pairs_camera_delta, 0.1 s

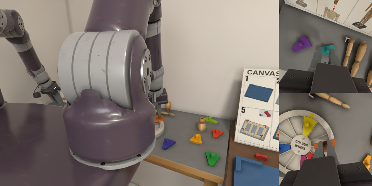R 76 92 762, 12 77 63, 99 -15 -1, 12. L -469 46 980, 18 72 67, 94 8 -34, 22. Base. Camera 383, -2 -96 -29

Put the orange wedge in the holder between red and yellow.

R: position x=-3 y=+14 z=+13 rotation rx=-0.2 ry=-7.9 rz=-3.2 grip=-12 | L: position x=+0 y=+0 z=+0 | base forward=+0 left=+0 turn_left=+0.0
